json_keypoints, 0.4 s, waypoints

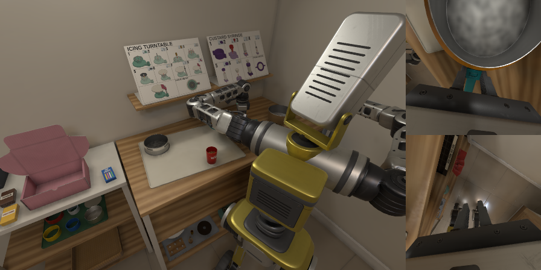R 539 -21 127, 0 0 -100, 37 -93 0, 20. L 385 411 137, 0 0 -100, 79 61 0, 30. Base. Camera -479 -67 725, 60 54 -58, 66 -75 -2
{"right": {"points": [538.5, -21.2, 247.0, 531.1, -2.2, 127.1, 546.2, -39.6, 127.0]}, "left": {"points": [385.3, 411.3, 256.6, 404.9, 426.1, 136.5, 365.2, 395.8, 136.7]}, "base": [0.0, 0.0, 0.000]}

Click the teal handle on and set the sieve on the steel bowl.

{"right": {"points": [537.8, -20.8, 246.8, 530.5, -2.0, 126.8, 545.6, -39.4, 126.8]}, "left": {"points": [383.7, 412.0, 257.3, 391.2, 418.3, 137.3, 375.3, 406.1, 137.3]}, "base": [38.9, -3.1, -0.145]}
